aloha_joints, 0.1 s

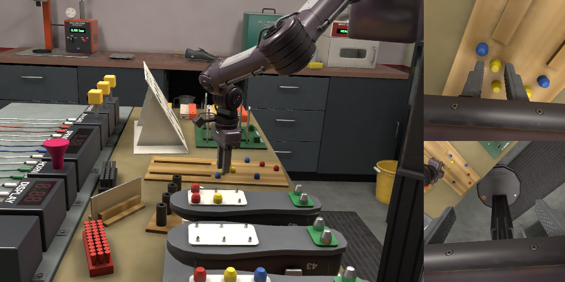R joints 148 11 -101 98 -84 56 174, 376 23 589, 0 0 -100, 0 -100 0, 110. L joints 13 54 -41 93 -66 -37 159, 373 319 32, 0 0 -100, 84 -55 0, 27. Torso joints 938. Base. Camera -238 1269 487, 54 -78 -32, -81 -58 5
[0.221, 0.935, -0.713, 1.619, -1.155, -0.648, 2.771, 0.25, 2.578, 0.197, -1.758, 1.705, -1.465, 0.969, 3.041, 1.00, 0.938, 0.000, 0.000, 0.000]

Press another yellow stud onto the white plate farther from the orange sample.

[0.217, 0.922, -0.721, 1.590, -1.122, -0.650, 2.738, 0.25, 2.579, 0.197, -1.758, 1.706, -1.465, 0.969, 3.041, 1.00, 0.938, 0.000, 0.000, 0.000]
